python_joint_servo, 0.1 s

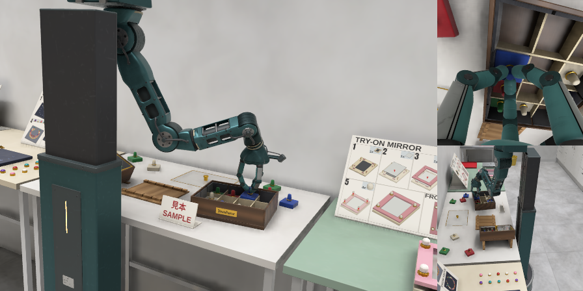R joints 71 20 91 35 -90 128, 286 -388 78, 1 5 -100, -98 20 0, 7, tips 0 -12 152, 10 6 152, -11 6 152. Torso joints 770. Base. Camera -971 -890 538, 87 44 -23, 46 -88 6
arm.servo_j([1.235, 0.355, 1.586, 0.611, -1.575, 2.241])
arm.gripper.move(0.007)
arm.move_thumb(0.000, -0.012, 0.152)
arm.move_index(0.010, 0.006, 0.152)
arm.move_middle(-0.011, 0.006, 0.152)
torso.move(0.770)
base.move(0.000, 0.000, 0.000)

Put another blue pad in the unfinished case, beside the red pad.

arm.servo_j([1.265, 0.301, 1.609, 0.663, -1.513, 2.179])
arm.gripper.move(0.000)
arm.move_thumb(0.000, -0.002, 0.147)
arm.move_index(-0.004, -0.002, 0.144)
arm.move_middle(0.002, -0.002, 0.144)
